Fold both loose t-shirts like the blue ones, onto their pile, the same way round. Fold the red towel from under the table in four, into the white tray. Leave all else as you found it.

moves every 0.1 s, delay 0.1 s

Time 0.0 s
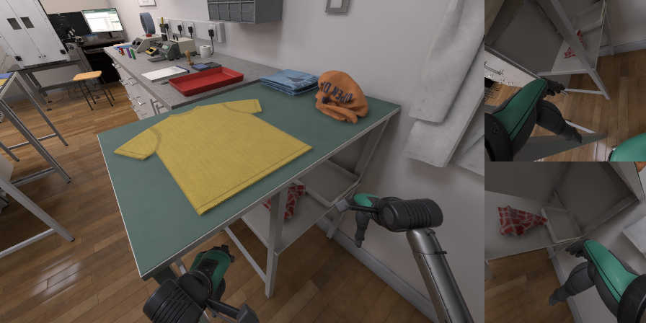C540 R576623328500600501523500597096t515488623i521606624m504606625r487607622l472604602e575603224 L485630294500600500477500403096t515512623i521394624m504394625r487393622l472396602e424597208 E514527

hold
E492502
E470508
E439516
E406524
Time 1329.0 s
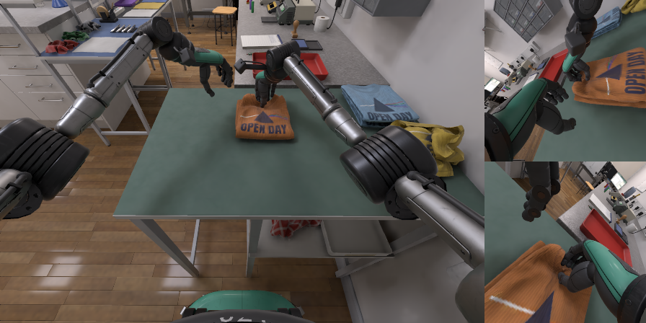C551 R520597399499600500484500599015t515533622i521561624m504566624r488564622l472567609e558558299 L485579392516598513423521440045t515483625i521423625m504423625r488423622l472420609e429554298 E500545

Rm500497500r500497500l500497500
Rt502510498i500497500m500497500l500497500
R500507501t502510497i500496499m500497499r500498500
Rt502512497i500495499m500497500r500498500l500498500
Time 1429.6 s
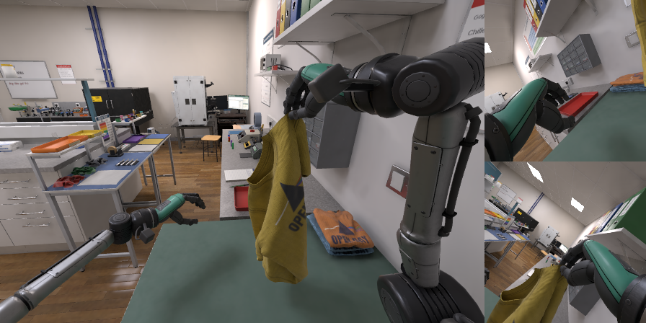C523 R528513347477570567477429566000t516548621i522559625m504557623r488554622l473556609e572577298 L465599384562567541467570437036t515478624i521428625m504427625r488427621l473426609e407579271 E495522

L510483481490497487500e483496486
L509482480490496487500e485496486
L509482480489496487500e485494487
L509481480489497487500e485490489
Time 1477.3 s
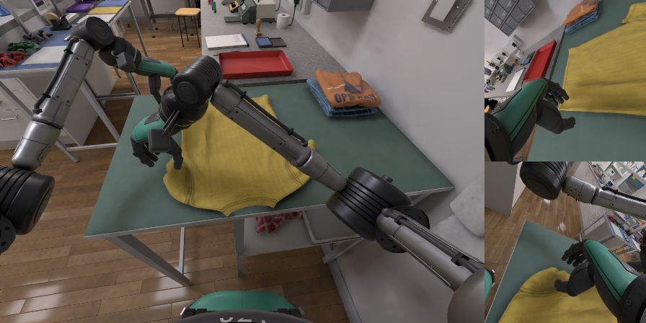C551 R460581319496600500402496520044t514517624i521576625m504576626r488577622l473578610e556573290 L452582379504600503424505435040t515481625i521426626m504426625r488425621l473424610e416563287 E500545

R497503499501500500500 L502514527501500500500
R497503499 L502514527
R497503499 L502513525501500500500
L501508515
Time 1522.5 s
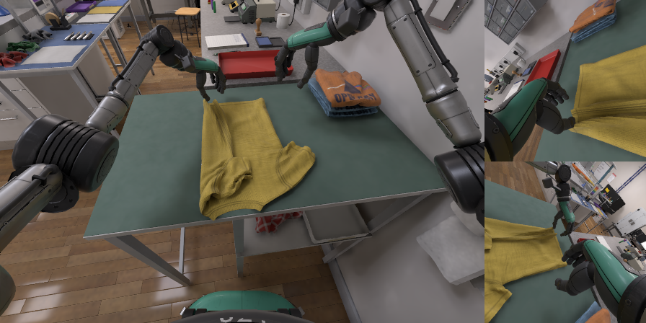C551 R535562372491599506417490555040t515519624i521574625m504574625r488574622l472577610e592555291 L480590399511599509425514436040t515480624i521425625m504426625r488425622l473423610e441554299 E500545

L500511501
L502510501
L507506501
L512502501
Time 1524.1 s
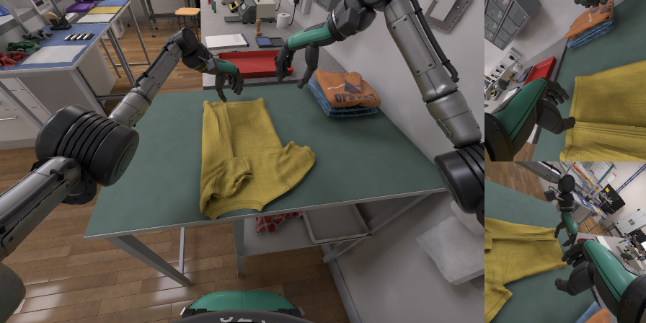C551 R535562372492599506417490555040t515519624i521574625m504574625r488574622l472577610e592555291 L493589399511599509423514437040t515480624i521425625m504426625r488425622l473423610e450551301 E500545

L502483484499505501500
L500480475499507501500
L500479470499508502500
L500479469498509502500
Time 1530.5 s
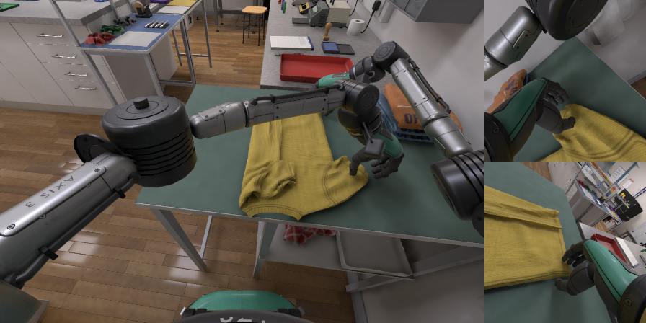C551 R567596388495600505424493565040t515519624i521574625m504574625r488574622l472577610e591559290 L579596323504600500400504509040t515480624i521425625m504426625r488425622l473423610e475545297 E500545

L500505499
L500501500
hold
Lt501501500
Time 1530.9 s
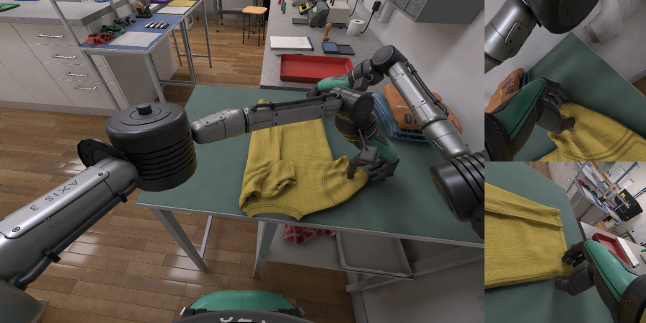C551 R567597388495600505424493565039t514520624i521574625m504574625r488574622l472577610e592559290 L579598322504600500400504509040t515480624i521425625m504426625r488425622l473423610e476546297 E500545

Rt501502500i500499500r500496500l500496500 Lt501498500m500501500r500504500l500503500
Rt501506499i500497499m500499500r500495500l500494500 Lt501494499i500502500m500502499r500506500l500505500
Rt502512498i500494499m500498500 Lt500498500i500501500m500503500r500502500l500500499
Rt502520496i500491498m500496499 Lm500501500r500502500l500503500
Rt502521495i500490498m500495499r500499500 Lt500492499i500504500m500502500r500502500l500503500
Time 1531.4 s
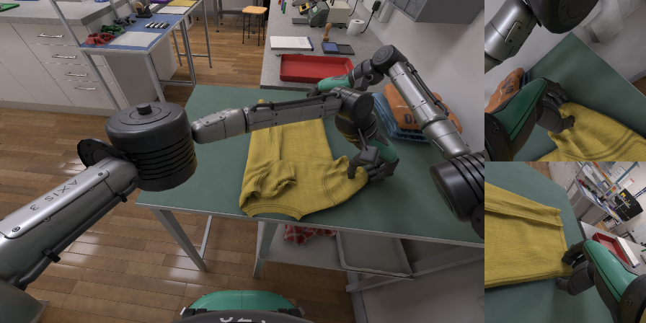C551 R567597388495600505424493565034t515524624i521571625m504574625r488570622l472572610e592559290 L578598323503600500400503509035t515477624i521427625m504428625r488430622l473427609e475546297 E500545

Rt501511497i500494499m500495499r500497500l500498500 Lt500500501i500501500r499500500l500501500
Rt500496502i500500501m500497500r500496500l500496500 Lt500498500i500501500r500502500l500502500
R501500500t499491504r500495500l500495500 Lt500496500i500502500m500503500r500504500l500503500
Rt499491503i500502501r500497500l500497500 Lt501491498i500505499m500504499l500504500
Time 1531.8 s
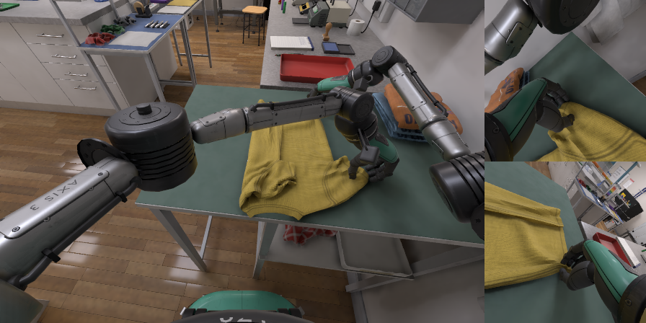C551 R567598388495600505424493565011t516540620i521563624m504569624r488567622l472569610e592559290 L579598322504600500400504509031t515475624i521428625m504429625r487430622l473428609e476546297 E500545

Rt499493502i500503501m500500501r500501500l500501500 Lt501486497i499508499m500505499
Rt499493502i500502501m500499501 Lt501486496i499508499m500505499r500502500l500503500
Rt499497501m500501501r500499500l500499500 L500500500t501490497i500506499m500504499r500502500l500503500
Rt499496501i500499500m500499500r500499500l500499500 Lt500493498i500505499m500504500r500503500l500504500
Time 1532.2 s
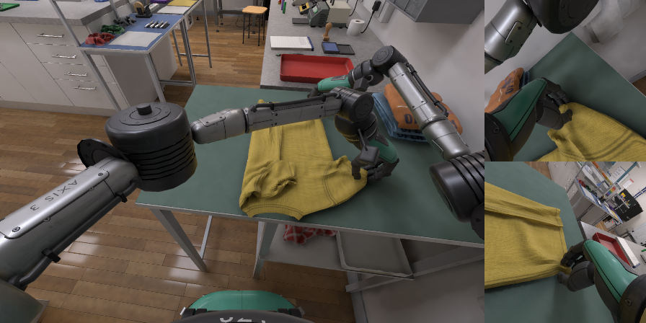C551 R567598388495600505424493565019t516533623i521566625m504568625r488566622l472568610e592559290 L579598322504600500400504509012t516462621i520436624m504435624r487435622l473433609e476546297 E500545

Rt500499500i500499500m500500501r500497500l500497500 L499500500t500497499m500503500r500504500l500503500
Rt500503500i500498500m500499500 Lt500499500m500503500l500503500
Rt500508498i500496499m500498499r500498500 L500500500t500502501r500503500
Rt501511497i500494498m500496499l500499500 Ll500502500
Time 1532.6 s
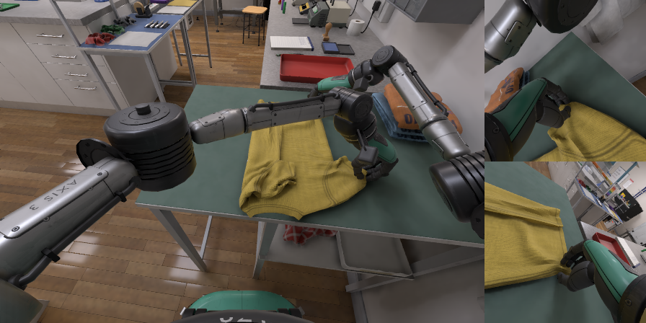C551 R567598388495600505424493565019t515533623i521565625m504568625r488563622l472565610e592559290 L578598322504600500400504509002t516457620i521440623m504439624r487439622l473437609e475546297 E500545

Rt501514495i500492498m500495499r500498500l500498500 Lt500501501r500502500l500502500
Rt501512496i500493498m500495499 Lt500498500i500502500m500501500
Rt501510497i499494499m500496499r500498500 Lt501492497i500505499m500503499
Rt501508497i499494498m500496499r500498500l500498500 Lt501490497i500506499m500504500r500501500l500501500
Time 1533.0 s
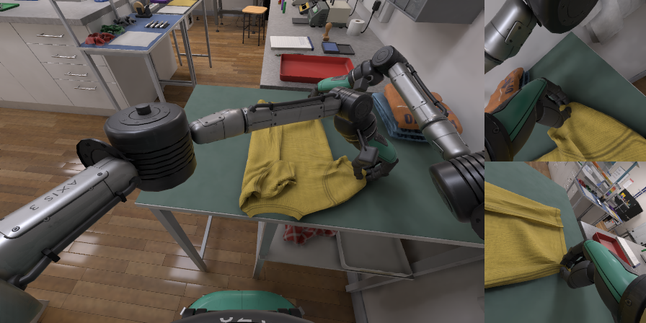C551 R567598388495600505424493565001t516545620i521559624m504563624r488561622l472563610e591559290 L578598322504600500400504509003t516458621i520441623m504440624r487441622l473439609e475546297 E500545

Rt501509496i499492498m500496499r500498500l500498500 Lt501490496i500506498m500504499
Rr500498500l500497500 L499500500t501490496i500507498r500502500l500502500
Rt501509496 Lt501489496i500508498m500503499r500502500l500502500
R500501500t501510496i500491497m500498500r500498500 Lr500502500
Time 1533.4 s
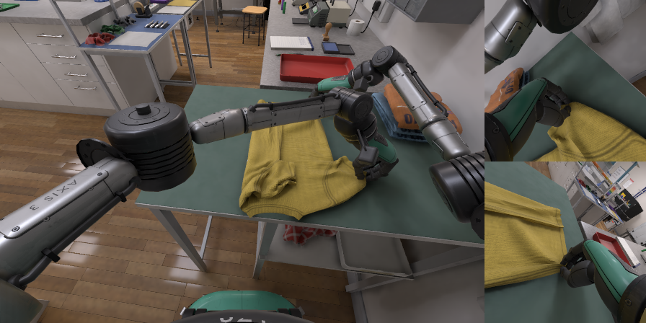C551 R567598388495600505424493565000t516546620i520559624m504560623r488559622l472561610e591559290 L578598322504600500400504509000t517456621i521442624m504443623r487442622l473441609e475546297 E500545

Rm500498500 Li499509497m500503499r500502500l500502500
Rm500497500l500499500 Lt501488495i499510497m500503500r500502500l500502500
Rt501511495i500490497r500499500
Lr500501500l500501500
Rr500499500l500499500 Lt501487494i499511496m500503499r500502500l500502500
hold
Ri499490497m500497499r500499500
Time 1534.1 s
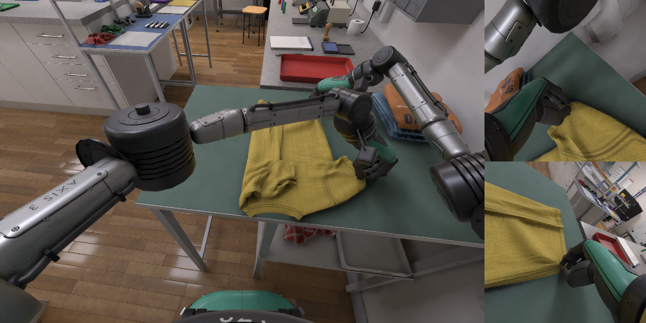C551 R567598388495600505424493565000t516546621i521559625m504558624r488556622l472558610e592559290 L578598322504600500400504509000t516455621i521441625m504446624r487447622l473445609e475546297 E500545

hold
Rt502512495
Rl500499500 Li500512496
Ri499490496m501497499r500499500
Ri499489496
Lt501486494m501503499
R500501500 L500499500
R500499500 L498494500
R499497500 L496489500r500501500
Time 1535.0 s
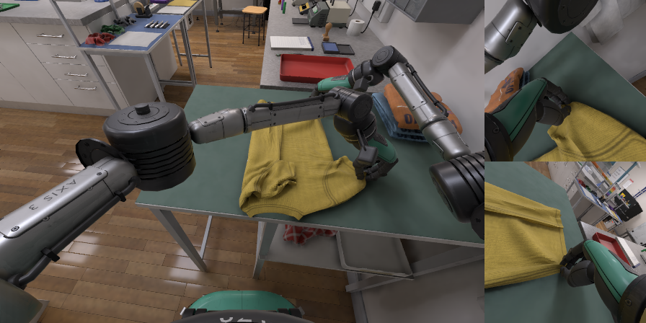C551 R567598388495600505424493565000t515546621i521559625m504558624r488555622l472557610e592559290 L578598322504600500400504509000t517455622i521441625m504447624r487447622l473446609e475546297 E500545

R498495500 L494487500l500501500
R498493500t502513495 L494486499
R499493500 L495485500
R499493500m500496499 L495486499499500500500
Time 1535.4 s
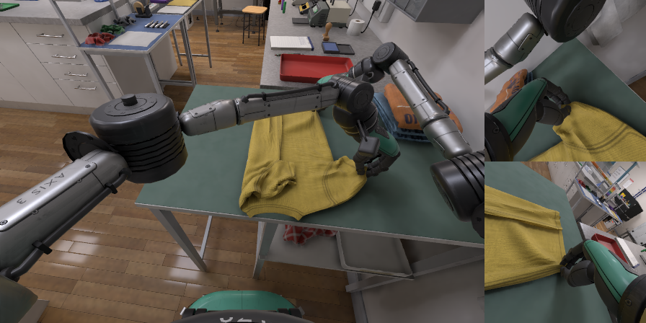C551 R567596388495600505424493565000t515546621i521559625m504558624r488555622l472557610e592559290 L576592322504600500400504509000t517455622i521441625m504447624r487448622l473446609e472544298 E500545

R498494500r500499500l500499500 L492487499499499500500
R497495500i500488496 L489488501
R496496501t502513494 L488488501500499500500
R496496501i499487496m500496498 L488489500
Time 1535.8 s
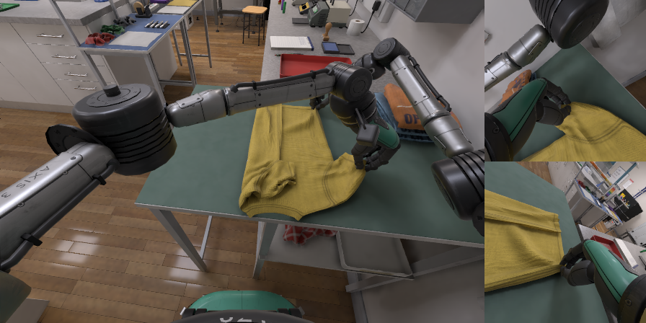C551 R566593388495600505424493565000t516547621i522559625m504557625r488554622l472556610e591558290 L571586322504600500400504507000t517455622i521441625m504447624r487448622l473446609e466541301 E500545

R496496500l500499500 L488489500500499501500e487491504
R497496500m500496498 L488488501e486489503
R497496500t502514494i499487495r500499500 L488488501500499500500e486489503
R496496500 L488489500500499500500e487490503
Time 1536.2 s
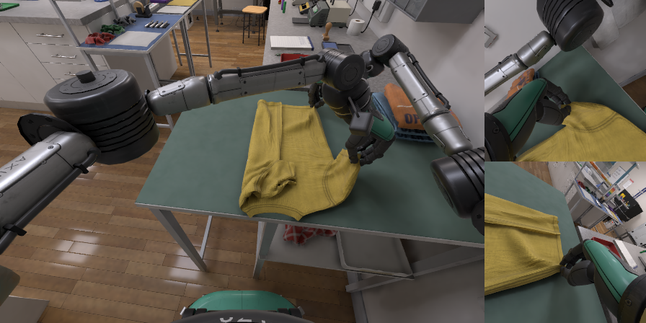C551 R564592389495600505424493565000t515546622i521559626m504557624r488554622l472555610e591558291 L566581323504600500400504506000t517455622i521441625m504447624r487448622l473446609e460537302 E500545

R495498500 L486492500500498500500e485494503
R495498501 L485494501500498500500e483497502
R495498501 L484495501499498499500e484498502
R494498501 L484496501499498499500
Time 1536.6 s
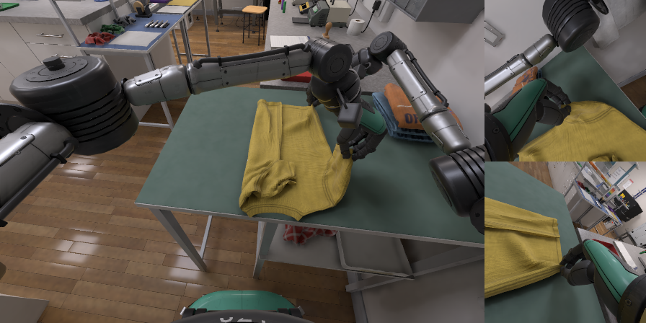C551 R563591389495600505424493565000t515546622i521559626m504557624r488553622l472555610e591557291 L560578323504600500400504503000t517455622i521441625m504447624r487448622l473446609e455535303 E500545

R494498500 L484496501500497500500
R495498500 L484495500500497500500
R495498501 L484495500500498500500
R495498501 L485496501500498500500
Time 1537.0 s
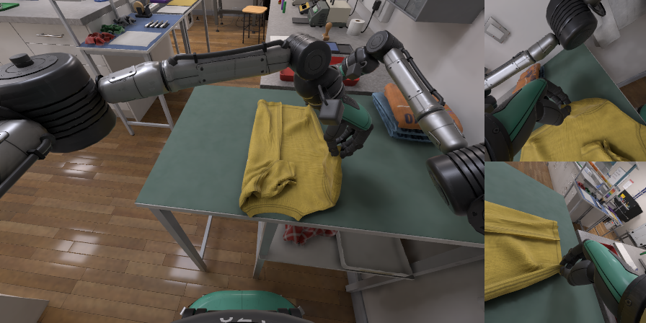C551 R560590389495600505424493565000t515546622i521559626m504557624r488553622l472555610e590557291 L553576323505600500400505499000t517455622i521441625m504447624r487448622l473446609e447534303 E500545

R495500501 L485499501500497500500
R495501500 L485502501500497499500
R495501500 L485504501500497499500
R495501500 L485505501499497500500
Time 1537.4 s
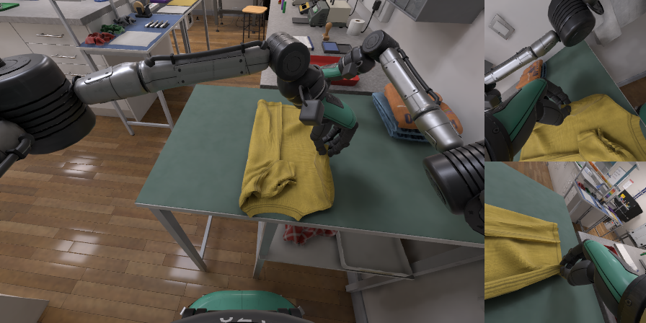C551 R558590390495600505424493565000t515546622i521559626m504557624r488553622l472555610e589557292 L546576324506600501400506495000t517455622i521441625m504447624r487448622l473446609e438534303 E500545

R495501501 L485505501499497500500
R495501501 L485504501500497500500
R495501500 L484504501500496500500e483498496
R495501500 L485504501500496499500e483498496
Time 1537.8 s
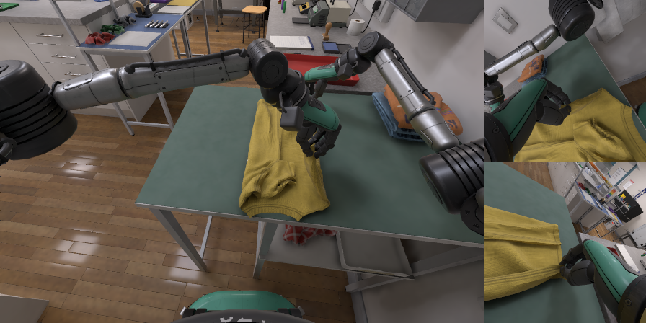C551 R556591390495600505424493565000t515546622i521559626m504557624r488553622l472555610e588558292 L540578324506600500401506490000t516455622i521441625m504447624r487448622l473446609e433535302 E500545

R495501500 L487506500500497499500
R496502500 L489508500500497500500
R496502500 L490508501500497500500
R496503500 L490509500500497499500
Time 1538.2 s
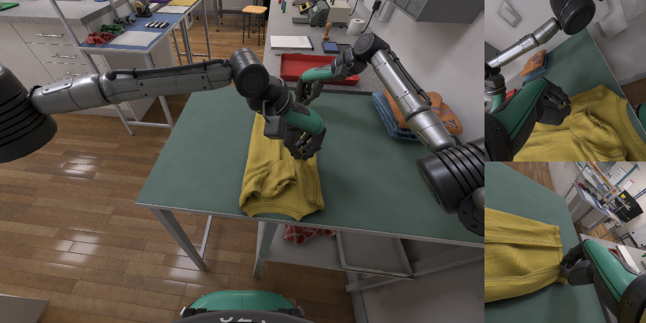C551 R554592390495600505424493565000t515546622i521559626m504557624r488553622l472555610e587558292 L535581324507600501401507485000t516455622i521441625m504447624r487448622l473446609e427535300 E500545

R496503500 L489509500500496499500
R496502500 L489509500500496500500
R496502500 L490509500500497500500
R497503501 L490508500500497500500
